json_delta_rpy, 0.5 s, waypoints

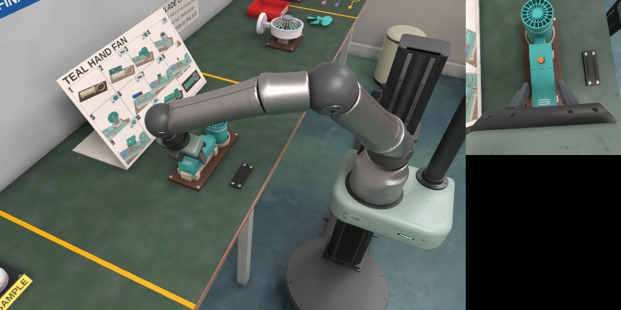R 256 -478 62, -46 0 -89, 0 100 0, 58. Base. Camera 880 -61 775, -65 -31 -69, -43 90 0

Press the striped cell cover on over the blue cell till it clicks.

{"arm": {"position": {"x": 0.9, "y": -1.8, "z": 18.0}, "rotation": {"roll": -0.1, "pitch": -0.3, "yaw": 0.2}}, "base": {"forward": -0.5, "left": 0.0, "turn_left": 0.0}}
